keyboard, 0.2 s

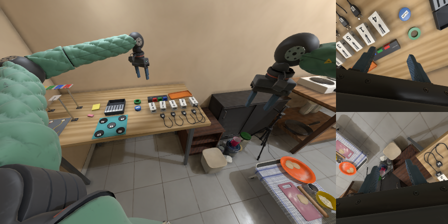R 375 279 381, 0 100 5, -94 -2 33, 58. L -173 302 751, 5 100 -1, -84 5 54, 70. Camera 548, 0 64 77, 100 0 0

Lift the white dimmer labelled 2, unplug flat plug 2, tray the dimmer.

R> a14 f8 w32 i3 q3 l1 L> d26 f10 w10 e8 l2 x9
